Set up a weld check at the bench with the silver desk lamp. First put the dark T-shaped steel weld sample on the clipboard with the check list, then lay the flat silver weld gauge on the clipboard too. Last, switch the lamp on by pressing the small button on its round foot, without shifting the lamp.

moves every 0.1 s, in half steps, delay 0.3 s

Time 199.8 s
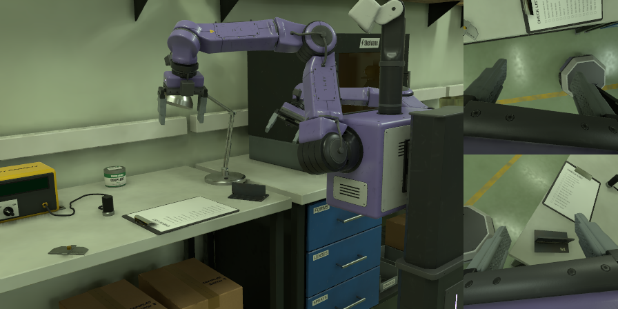C512 R541571676452560436413459527094e650544698 L468542573488596526593502536094e556493577

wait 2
R500500500e497514503
Re496526506 L500500500
R497502499498504501500
R493508498496512499500
R489516498495524498500
R484522497492534494500
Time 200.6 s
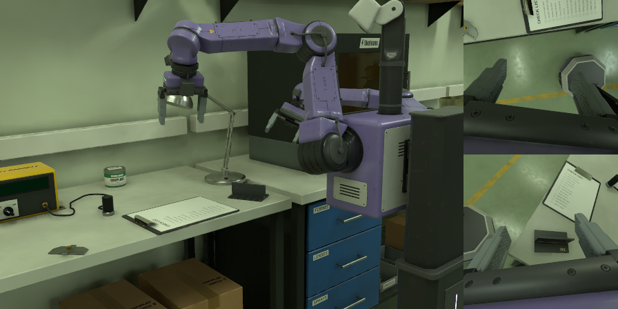C512 R541572676452560436413459527094e650547699 L467542573488596526593502536094e556493577

R482526496489542493500
R480528497487544494500
R478530497488546496500
R478530497488546496500
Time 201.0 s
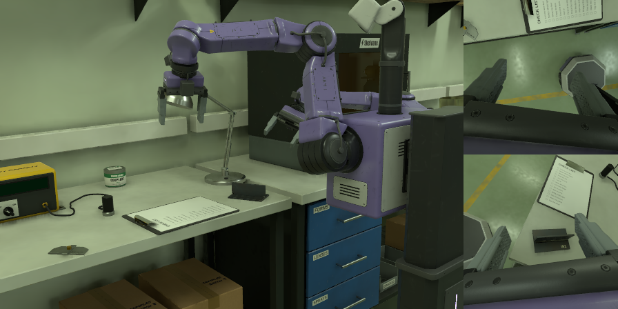C512 R538575676443559443418462543094e653549699 L468542573488596526593502536094e556493577

R480530497488546496500
R480530497487546494500
R480530498487546494500
R480530498487546494500
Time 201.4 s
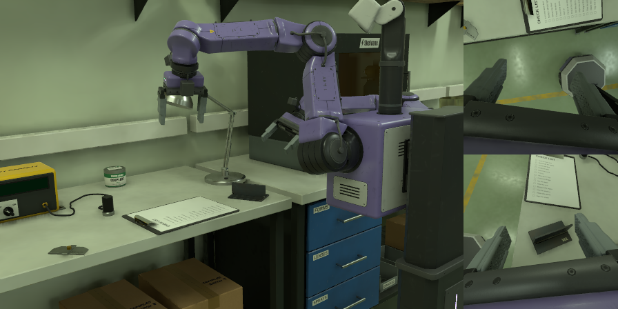C512 R534580675431557456432469567094e656549699 L468542573488596526593502536094e556493577

R482530498488546496500
R482530498487546494500e483446487
R482530498487546494500e470434481
R482532498487546494500e463438479
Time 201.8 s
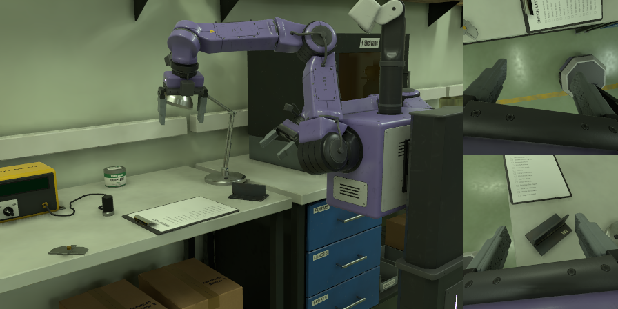C512 R531586675423557472452476585094e656544698 L468542573488596526593502536094e556493577

R485532499487546494500e460454482
R485532499487546494500e462488494
R485530499487548494500
R483530500488548496500
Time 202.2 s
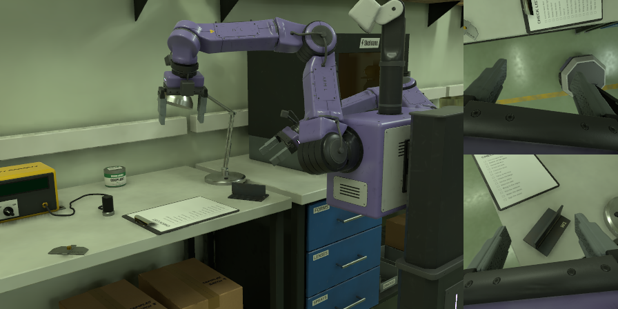C512 R528591675420558489476484596094e651534695 L467542573488596526593502536094e556493577

R483530500488548496500
R485530501488548496500
R487530498488546496500
R487530498490546495500
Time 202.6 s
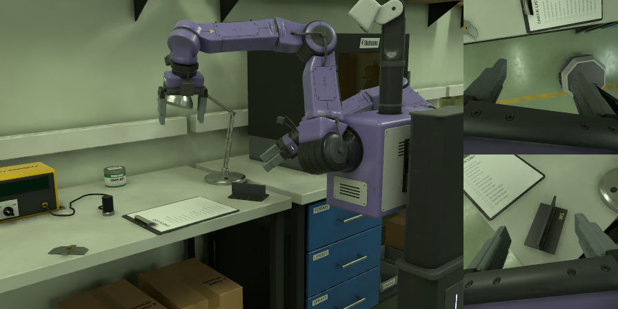C512 R525597674422562509506493600094e644537696 L468542573487596526593503536094e556493577

R489528498490542495500
R491524499492534496500
R493516498495522498500
R497508499497512499500
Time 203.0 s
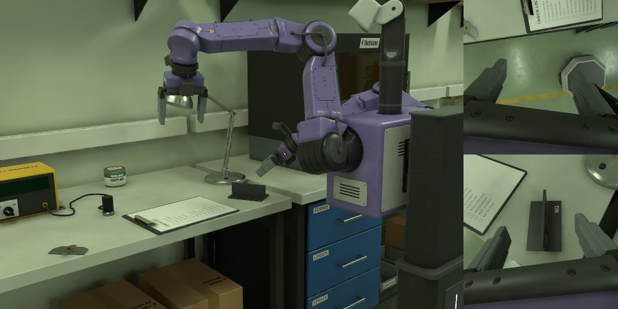C512 R523602674428565525532499595094e635539695 L467542573487596526593502536094e556493577

hold
hold
hold
hold
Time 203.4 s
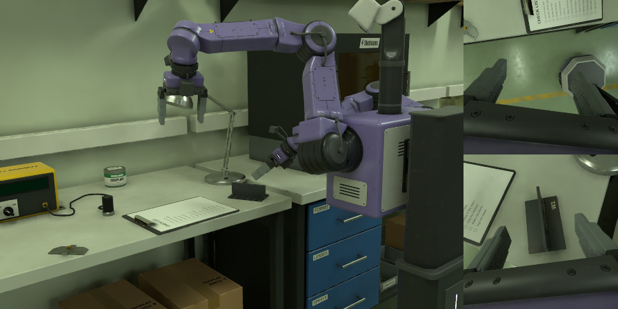C512 R522604674431566529539500592094e631539694 L467542573488596526593502536094e556493577

R487516505499500498484
R472534512499500498460
R457554517500500500470
R450562522500500500487
R453558518
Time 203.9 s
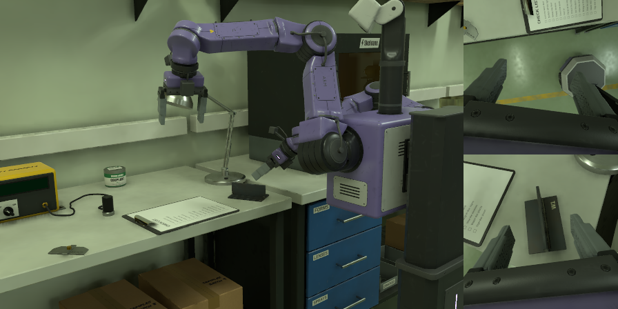C512 R520606675431566529539500592054e629541693 L468542573487596526593502536094e556493577

R461546516500500500493
R469534513
R476526510
R484516508
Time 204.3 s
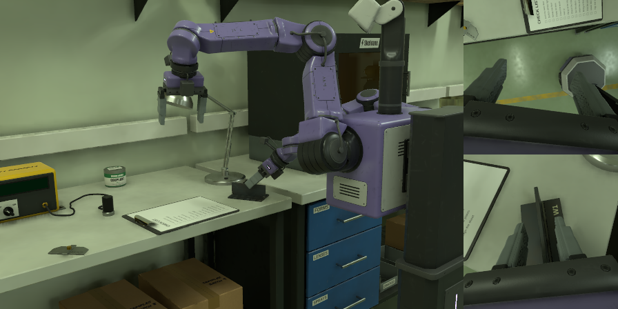C512 R512616678431567529539500592034e622548692 L467542573488596526593502536094e556493577

hold
hold
R500500500501500502466
hold
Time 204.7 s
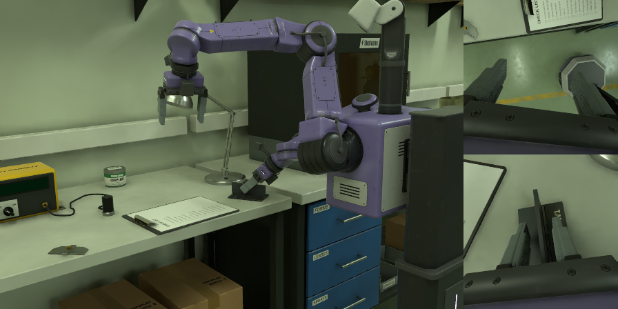C512 R509619680431567529539500592034e619550691 L467542573488596526593502536094e556493577

hold
R502500499500500500500
hold
hold
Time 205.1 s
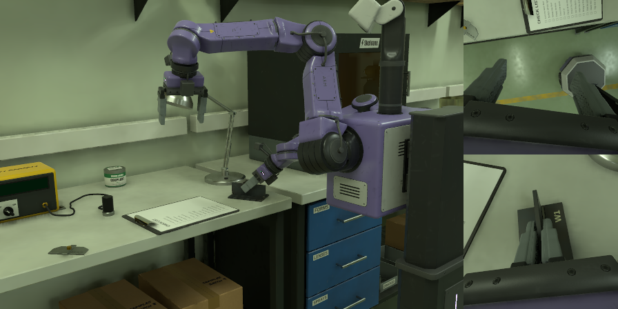C512 R509619680431566529539500592010e619551691 L467542573488596526593502536094e556493577

R491476493
R480452484500498500500
R451428464500494500500
R430420444501490502500
R407438427501490502500
R395464418501490502500
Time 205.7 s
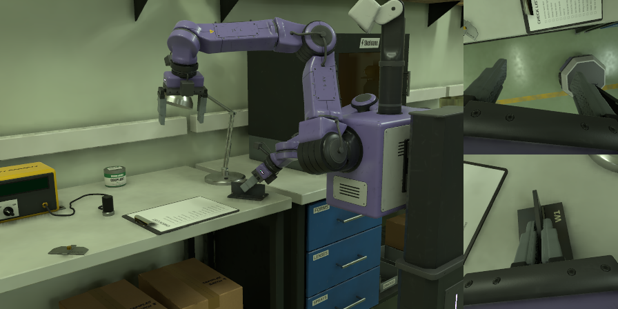C512 R507616678431567529538500592010e617548690 L467543574488596526593502536094e556493577

R389484414501488502500
R387494413501488502500
R389502414501488502500
R396512416501490502500
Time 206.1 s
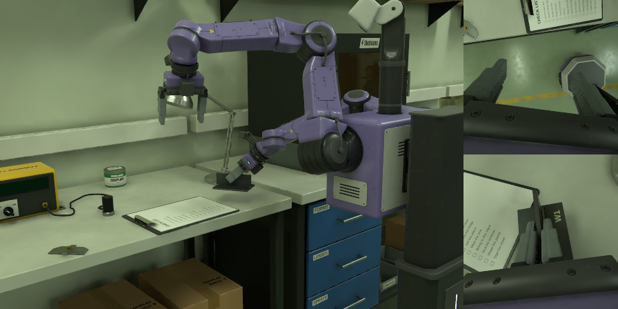C512 R491607667430567525533500594010e603547679 L467542573487596526593503536094e556493577

R416522430501490502500
R440528449
R467520471501496502500
hold
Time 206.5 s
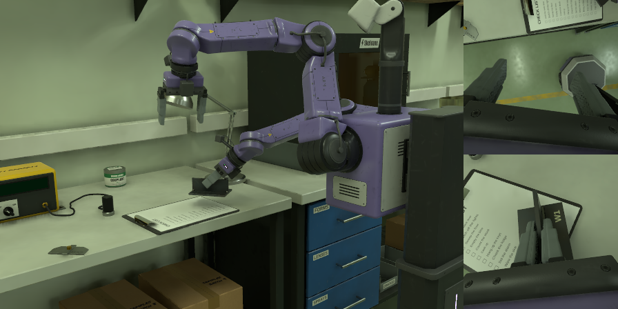C512 R472609652428567520527500596010e589556662 L467543573488596526593502536094e556493578

R499500498
hold
hold
hold
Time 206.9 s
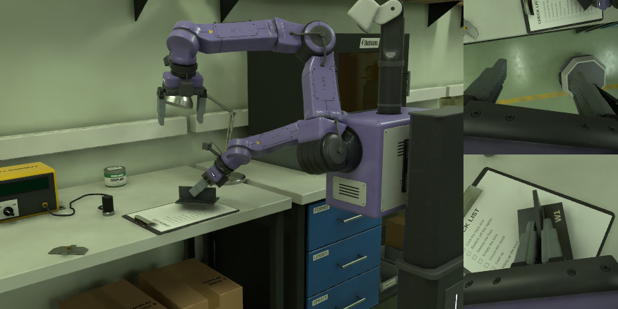C512 R465613647427566518524500597010e586560656 L467543573488596526593502536094e556493577

R502510499
R502524499
R502530499
R502524499
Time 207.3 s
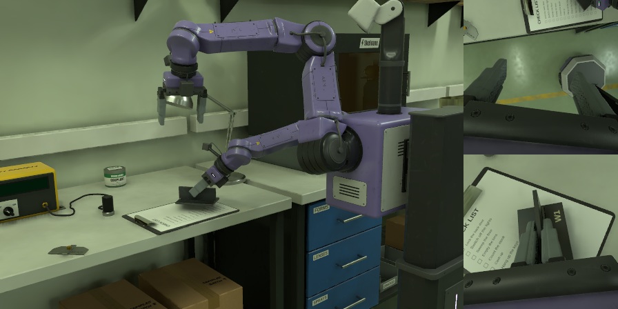C512 R465614647427566518524500597010e586560656 L467543573488596526593502536094e556493577

R502514499
hold
hold
hold
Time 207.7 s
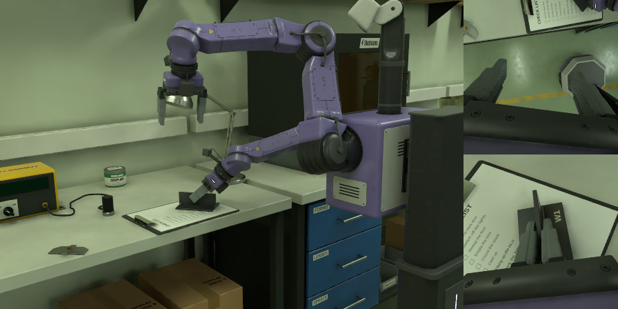C512 R465619647427566518524500597011e585563655 L467543573488596526593502536094e556493577

R502500499
hold
R500502500500500500530
hold
hold
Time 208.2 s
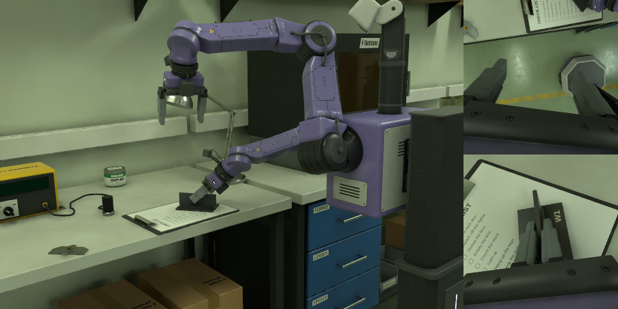C512 R465619647427566518524500597010e585563655 L467543573488596526593502536094e556493577

R500500500
hold
hold
R512476498 L482518496503492503500
R525452498 L459540493506484506500
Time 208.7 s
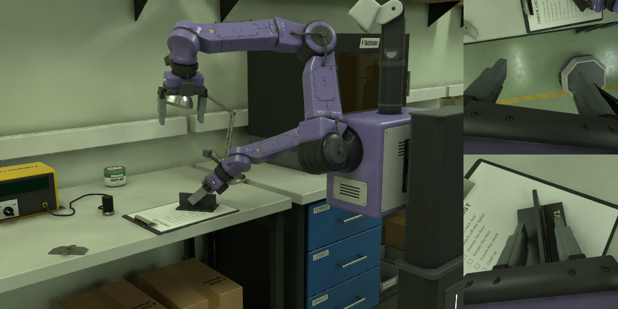C512 R465619647427566518524500597040e585564654 L467542573488596526593502536094e556493577

R542426506 L432568488510472511500
R554416521500502500492 L414584484512466515500
R560436557500504500500 L404596479514460516500e430520518
R562466593500506500491 L401600477515458518500e423524516
R560492617500508500500 L398600476515458518500e420526513
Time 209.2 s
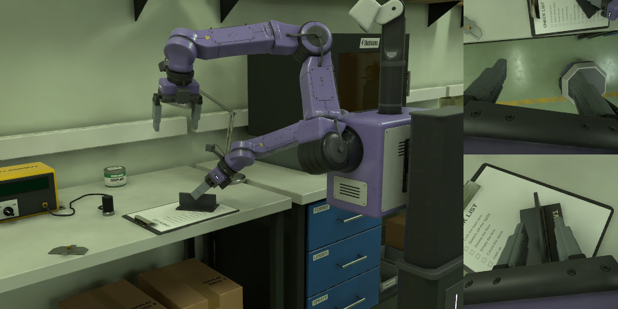C512 R471609648427566519525500597035e589554663 L458552572479594529588505548094e550494579

R558504628500508500495 L397600477513458519500e417528506
R556508629500508500500 L398600476513458519500e415532500
R558508628500508500494 L398600474515458518500e414536496
R557508626500508500500 L400600474515458518500e413542492
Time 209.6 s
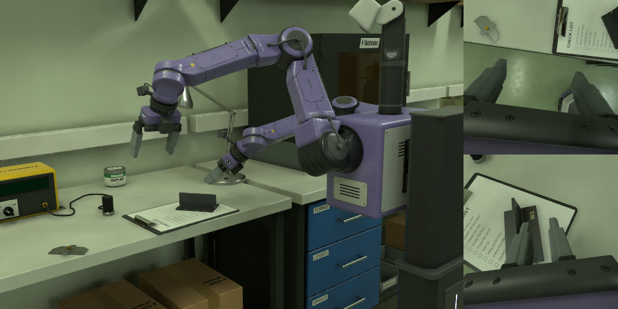C512 R481605665427565522529500596021e600549676 L441569568464588530573507568094e536498581

R557508626500508500494 L400600474515458518500e411548489
R556508629501508502500 L398600474515458518500e414554484
R556508629501508502500 L398600474515456518500e413560482
R555508627501508502500 L400600474515456518500e416568478
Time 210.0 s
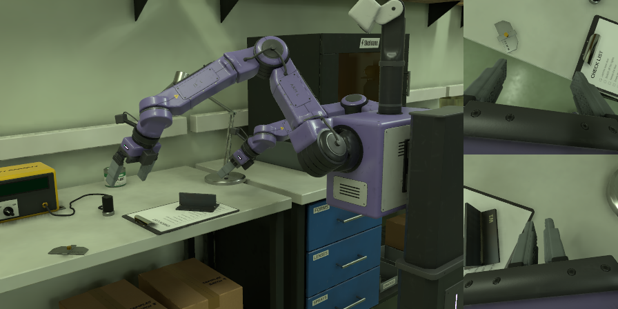C512 R490606684428565525532500595008e611550686 L425584564450582527557507582094e521505580

R555506621500508500492 L404596474515458518500e421574481
R546506602500506500500 L419582475512466517500e435570485
R536504579500504500500 L436562482509474514500
R521502548 L462536488505484509500
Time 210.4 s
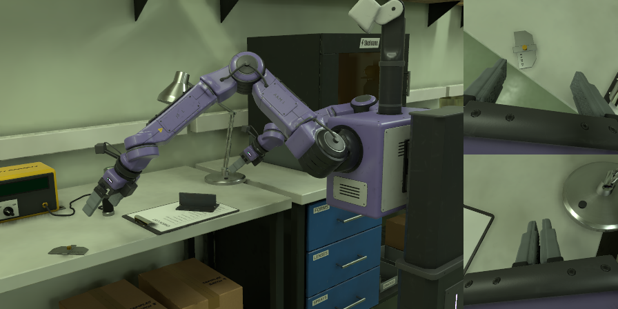C512 R501607709429564529537500593000e621552692 L406603560435574519531503595094e506516576

R512500521500502500500
L495502498501496502500
hold
hold
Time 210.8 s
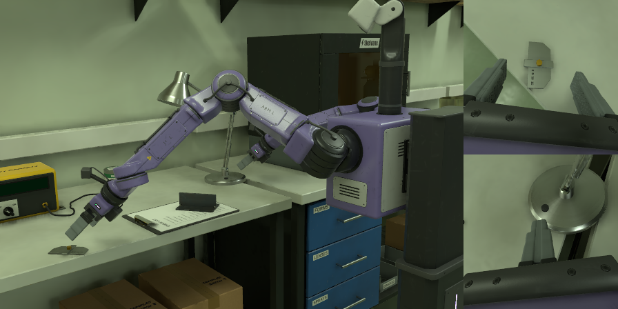C512 R505608719430564530539500592000e625553694 L398612557429569514520500598094e500524575

hold
hold
L487510505500500500476
L474522509500500500460
L462536511500500500463
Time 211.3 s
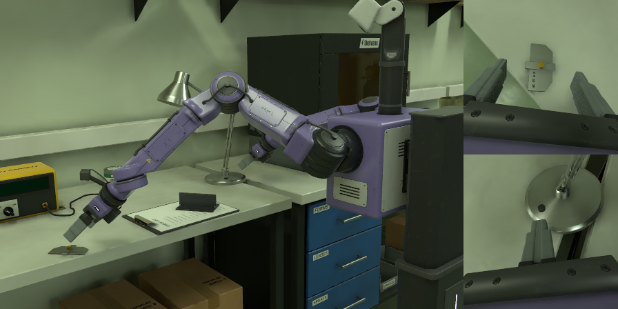C512 R505608719430564530539500592000e625553694 L398612557429569513519500598094e500524575

R498500501 L457540511500500500478
L465536508
L475528507500500500496
L482522504
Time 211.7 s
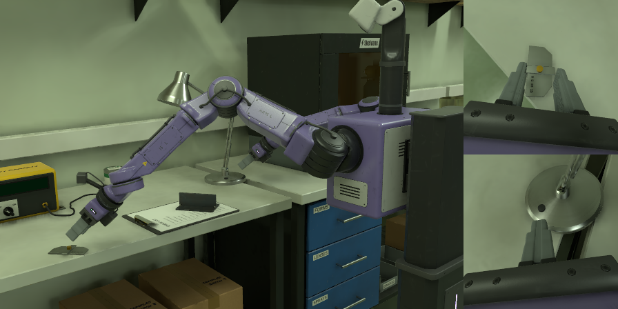C512 R505608719430564530539500592000e625553694 L392617559429569513519500598032e496530573

L486518503e489526500
L492514501e493520505
hold
hold
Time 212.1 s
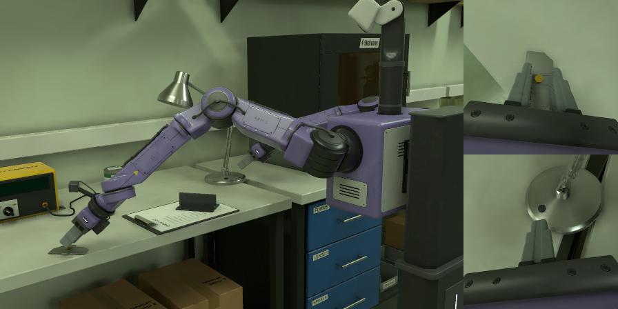C512 R505608719430564530539500592000e625553694 L389621559429570513519500598028e493535572

L500498500501500502472
hold
hold
hold
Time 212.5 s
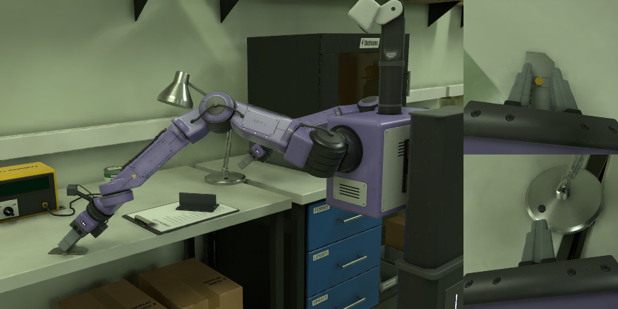C512 R505608719430564530539500592000e625553694 L388622560429569513519500598027e493537573

hold
hold
L508478510500504500500
L520458521500508500500
L543438544500514500500
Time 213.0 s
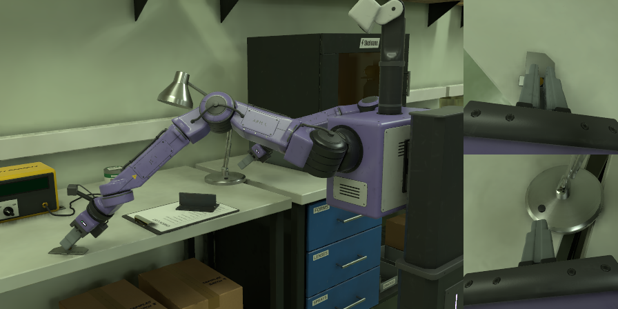C512 R505608719430564530539500592000e625553694 L388622560429569514519500598010e493536573

L566434566500520500500e551428531
L583446585500524500500e559430541
L592464595500526500500e562440544
L596482598500526500500e562450544
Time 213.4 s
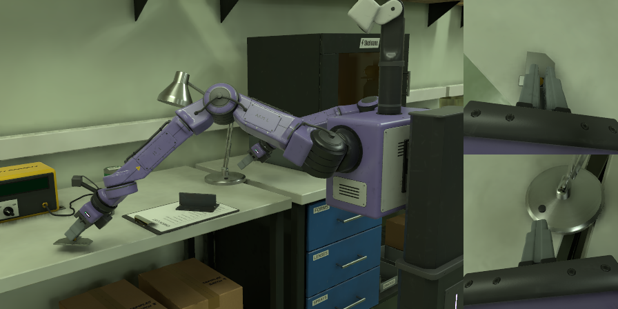C512 R505608719430564530539500592000e625553694 L393614566430569518526500597010e498528575

L598494599499526498500e559460543
L599498601499526498500e559466543
L600500603499528498500e561472542
L601500602502528499500e563476541
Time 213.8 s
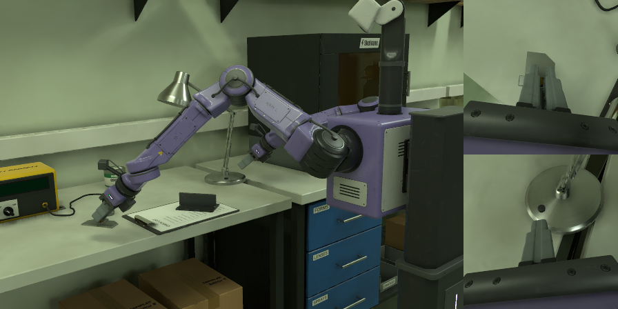C512 R505608719430564530539500592000e625553694 L409609582433569528540500592010e509518583

L601500602502528499500
L601502600502526499500
L601504600500526500500e566486536
L598514599500526500500
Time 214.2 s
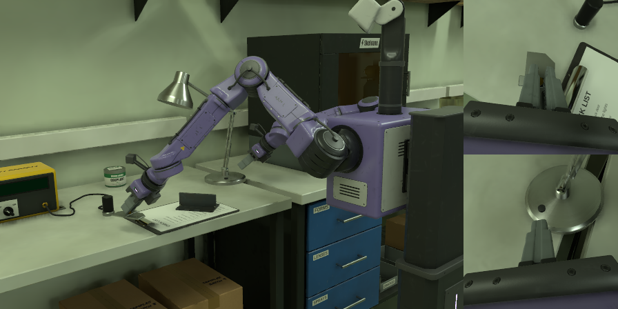C512 R505608719430564530539500592000e625553694 L426609599439569539554500584010e519514590

L594524594500526500500e541494522
L578532579499522498500e524500513
L558532558499518498500
L535522532
